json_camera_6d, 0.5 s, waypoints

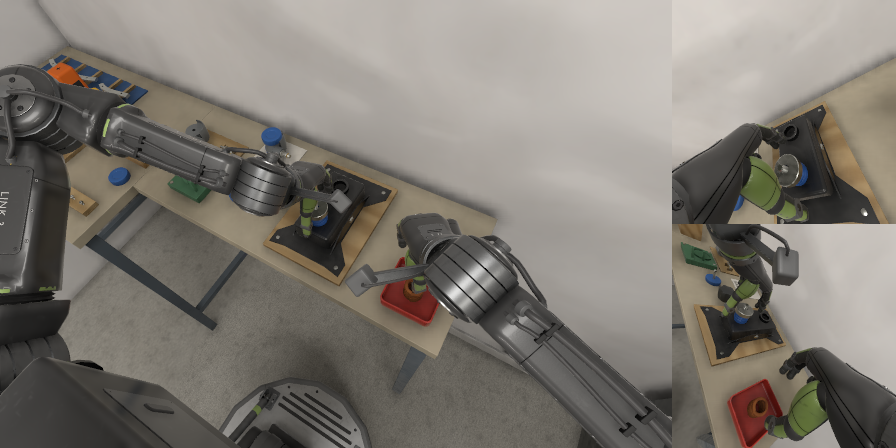R 119 61 555, 9 50 86, -7 -86 51, 62, tips 15 8 124, 24 85 126, 7 85 125, -10 40 66, -21 39 59. L -38 -32 680, 8 52 85, -29 83 -48, 91, tips 15 6 124, 24 -99 126, 6 -100 126, -10 -41 62, -22 -40 56. Base. Camera 664, -8 -51 -85
{"right": {"position": [0.119, 0.061, 0.555], "rotation": [-0.994, 0.106, 0.037, -0.073, -0.858, 0.509], "gripper": 0.062, "thumb": [0.015, 0.008, 0.124], "index": [0.024, 0.085, 0.126], "middle": [0.007, 0.085, 0.125], "ring": [-0.010, 0.040, 0.066], "little": [-0.021, 0.039, 0.059]}, "left": {"position": [-0.038, -0.032, 0.680], "rotation": [0.955, 0.204, -0.217, -0.286, 0.831, -0.478], "gripper": 0.091, "thumb": [0.015, 0.006, 0.124], "index": [0.024, -0.099, 0.126], "middle": [0.006, -0.100, 0.126], "ring": [-0.010, -0.041, 0.062], "little": [-0.022, -0.040, 0.056]}, "base": [0.000, 0.000, 0.000]}

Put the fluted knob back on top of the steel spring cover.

{"right": {"position": [0.120, 0.061, 0.554], "rotation": [-0.994, 0.100, 0.040, -0.066, -0.857, 0.511], "gripper": 0.062, "thumb": [0.015, 0.007, 0.124], "index": [0.024, 0.086, 0.126], "middle": [0.006, 0.086, 0.125], "ring": [-0.010, 0.040, 0.066], "little": [-0.021, 0.039, 0.060]}, "left": {"position": [-0.062, -0.063, 0.656], "rotation": [0.955, 0.204, -0.217, -0.286, 0.831, -0.478], "gripper": 0.091, "thumb": [0.015, 0.007, 0.124], "index": [0.024, -0.099, 0.126], "middle": [0.006, -0.100, 0.126], "ring": [-0.010, -0.041, 0.066], "little": [-0.022, -0.039, 0.060]}, "base": [0.000, 0.000, -0.001]}
